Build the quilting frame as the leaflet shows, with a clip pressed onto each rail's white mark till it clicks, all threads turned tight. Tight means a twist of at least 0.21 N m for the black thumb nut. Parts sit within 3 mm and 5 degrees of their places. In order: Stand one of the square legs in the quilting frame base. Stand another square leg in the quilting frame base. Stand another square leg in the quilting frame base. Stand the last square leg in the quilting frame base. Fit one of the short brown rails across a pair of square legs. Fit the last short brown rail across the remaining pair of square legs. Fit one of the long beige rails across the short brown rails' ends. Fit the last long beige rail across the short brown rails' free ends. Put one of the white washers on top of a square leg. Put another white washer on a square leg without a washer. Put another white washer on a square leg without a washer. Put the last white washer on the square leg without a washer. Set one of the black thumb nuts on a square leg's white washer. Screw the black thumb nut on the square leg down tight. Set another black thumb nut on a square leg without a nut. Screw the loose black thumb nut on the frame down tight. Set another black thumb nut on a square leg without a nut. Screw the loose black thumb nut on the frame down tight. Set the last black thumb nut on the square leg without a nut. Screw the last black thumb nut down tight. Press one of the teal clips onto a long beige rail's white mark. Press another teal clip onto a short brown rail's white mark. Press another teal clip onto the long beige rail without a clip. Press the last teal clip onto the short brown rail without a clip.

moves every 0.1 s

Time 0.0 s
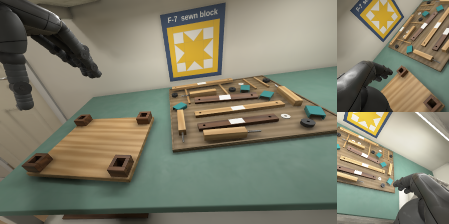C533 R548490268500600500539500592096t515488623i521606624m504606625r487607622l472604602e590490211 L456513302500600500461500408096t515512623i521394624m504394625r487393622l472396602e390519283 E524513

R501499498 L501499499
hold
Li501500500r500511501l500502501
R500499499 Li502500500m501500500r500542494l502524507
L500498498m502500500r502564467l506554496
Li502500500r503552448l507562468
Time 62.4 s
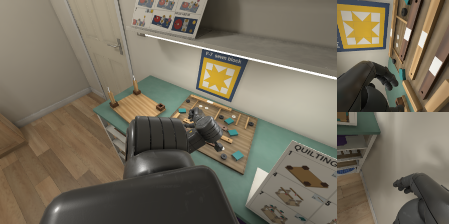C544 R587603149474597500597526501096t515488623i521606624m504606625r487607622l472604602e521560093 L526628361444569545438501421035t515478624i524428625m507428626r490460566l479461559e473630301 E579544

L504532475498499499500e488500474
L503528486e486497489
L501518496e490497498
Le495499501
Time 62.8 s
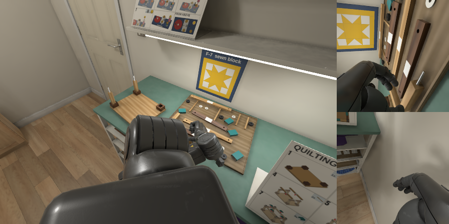C544 R587604149474597500597526501096t515488623i521606624m504606625r487607622l472604602e521560094 L527639354444570544439501421035t515478624i524428625m507428626r490460566l479461559e469630295 E579544

hold
hold
hold
L501500501
hold
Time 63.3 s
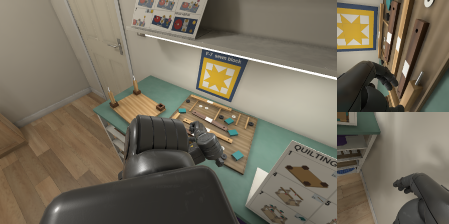C544 R587603149474597500597526501096t515488623i521606624m504606625r487607622l472604602e521560093 L527639354444570544439500421035t515478624i524428625m507428626r490460566l479461559e468630295 E579544

L501502502
hold
L500501502
hold
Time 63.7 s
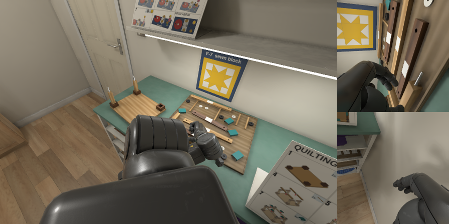C544 R587603149474597500597526501096t515488623i521606624m504606625r487607622l472604602e521560093 L527639354444570543439500421035t515478624i524428625m507428626r490460566l479461559e468630295 E579544

hold
L501500501
L501501501
L499505499e494497503
L498508498e490495506
L498509499e489495507
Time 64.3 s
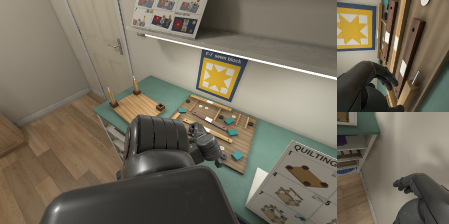C544 R587603149474597500597526501096t515488623i521606624m504606625r487607622l472604602e521560093 L526641353444570544439500421035t515478624i524428625m507428626r490460566l479461559e466629296 E579544

L499509500e492496505
L500512500e494497501
L501514500
L501512501
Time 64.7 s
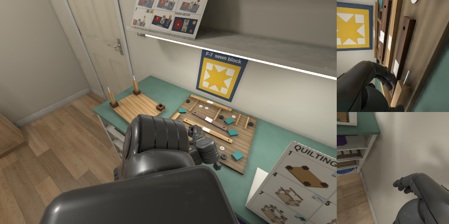C544 R587603149474597500597526501096t515488623i521606624m504606625r487607622l472604602e521560093 L526646353444570544439500421035t515478624i524428625m507428626r490460566l479461559e464628297 E579544

L501509501
hold
hold
hold
Lt500495500i500504500m500505500
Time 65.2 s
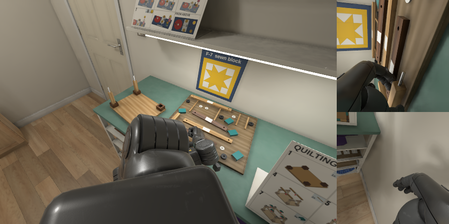C544 R587604149474597500597526501096t515488623i521606624m504606625r487607622l472604602e521560093 L526648353444570544439501421035t515478624i523428625m507428626r490460566l479461559e464628296 E579544

Li500505500m500506500
Lt500495500m500506500
Lt500496500i500505500m500506500
Lt500496500i500505500m500506500
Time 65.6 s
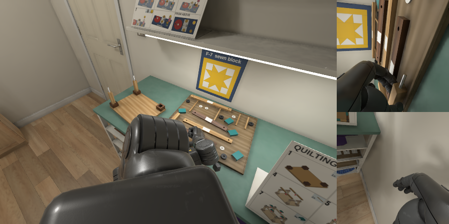C544 R587604149474597500597526501096t515488623i521606624m504606625r487607622l472604602e521560093 L526648353444570544439501421025t515473624i523431626m507434626r490460566l479461559e463628296 E579544

Lt500496500i500506500m500506500
Lt500501500i501507499m500501499
Lt500501500i501507500
Li500506500
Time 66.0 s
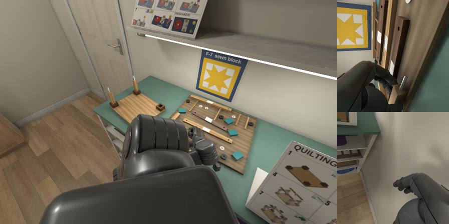C544 R587604149474597500597526501096t515488623i521606624m504606625r487607622l472604602e521560093 L526648353444570544439501421021t515473625i524437626m507437625r490460566l479461559e464628296 E579544

Li500506500
L500502501i500508499
Lt500493498i500505498m500502499
Lt501487497i499507497m499505498r500500498l500499498
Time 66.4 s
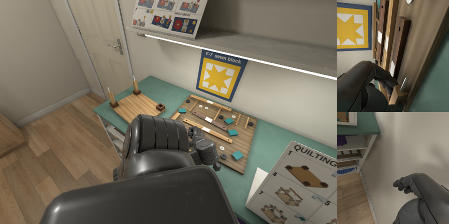C544 R587604149474597500597526501096t515488623i521606624m504606625r487607622l472604602e521560093 L526647353444570544439501421020t515473625i524440627m507437625r490460566l479461559e464628296 E579544

Lt502481495i498509496m499507497r500500497l501500497
L500499500t502483496i498510497l501499497
L500492500r500500497l501499497
L500482502499499499500t501486496m500506498r500500497
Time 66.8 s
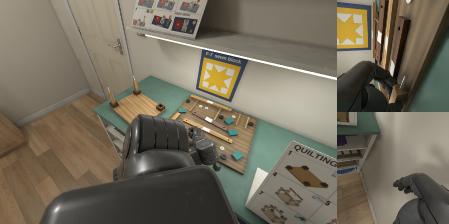C544 R587603149474597500597526501096t515488623i521606624m504606625r487607622l472604602e521560093 L526647353444570544439500421017t515471624i524439626m506438624r490460563l479460556e464628296 E579544

L500472504499496495500t501489497i499508497m500504499l500500498
L500466508498493491500r500500497l500500498
L500464513497489488500l500500498
L499465519497487486500r500499497l500499498e527506514
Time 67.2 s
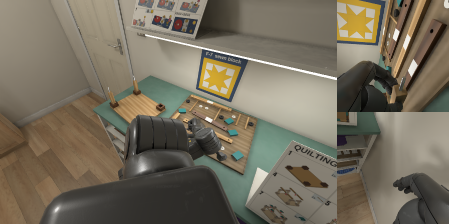C544 R587603149474597500597526501096t515488623i521606624m504606625r487607622l472604602e521560093 L526636355448576538445504417017t515471624i524440626m506438625r490460560l479460554e470630298 E579544

L498469522497487485500t502487497m500505498l500499498
L496472525497487485500t502489497r500499498
L496476526498487485500r500499499l500499499
L495479527499487485500
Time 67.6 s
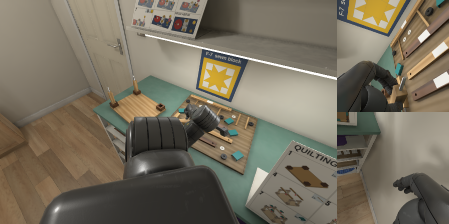C544 R587603149474597500597526501096t515488623i521606624m504606625r487607622l472604602e521560093 L525624363459588526462510408017t515471624i524440626m506438625r490459557l478459552e481631304 E579544

L494482526499487485500
L493484527499487484500i499507498r499499499
L492486527499487484500
L491487526500487485500
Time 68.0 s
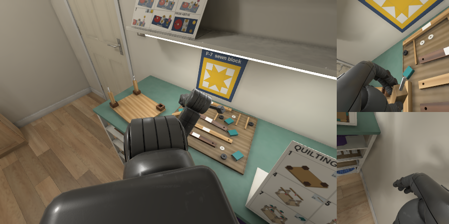C544 R587603149474597500597525501096t515488623i521606624m504606625r487607622l472604602e521560093 L523618373476596517483514402017t515471624i524440626m507438625r490458556l478458551e490631309 E579544

L490488526501487485500
L489489526501487484500
L488491526501487484500e512497509
L487492525502487485500
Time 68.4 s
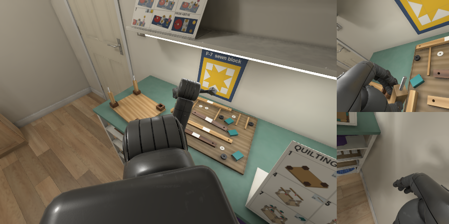C544 R587603149474597500597526501096t515488623i521606624m504606625r487607622l472604602e520560093 L518613385498599515507515401017t515471624i524440626m507438625r490458556l478458551e497630313 E579544

L486493525503487485500
L485494524503487485500
L484496524503487485500
L483497523503487485500r500499500
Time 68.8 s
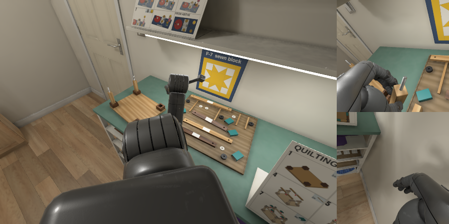C544 R587603149475597500597525501096t515488623i521606624m504606625r487607622l472604602e521560093 L514611393514597518525515404017t515471624i524440626m507438625r490458556l478458551e502629315 E579544

L481498523504487484500t501487497i498508498
L480500522504487485500t501488497i498507498
L478501520504487485500i498508498
L476503519505487486500i499507498
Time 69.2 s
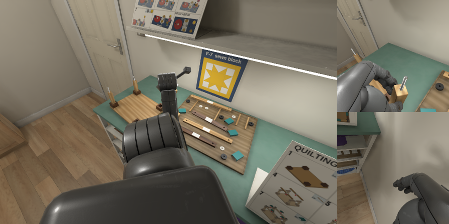C544 R587603149474597500597526501096t515488623i521606624m504606625r487607622l472604602e521560093 L505610404533590528547510412017t515471624i524439626m507438625r490457556l478458551e507627317 E579544

L474505518506487486500
L473509516506487486500t502488497i499508497
L471512514506487485500t502486496m499506498
L472516511505487486500t502484496i498509497
